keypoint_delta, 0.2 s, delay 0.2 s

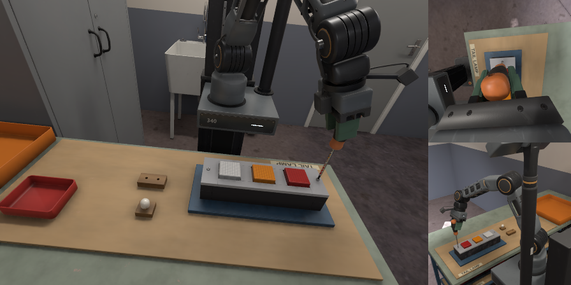R 291 221 392, 38 93 2, 4 1 -100, 32. Base. Camera 461, 5 58 81, 100 -8 0

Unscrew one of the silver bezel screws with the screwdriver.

R521508464449502523478502601 B500500500
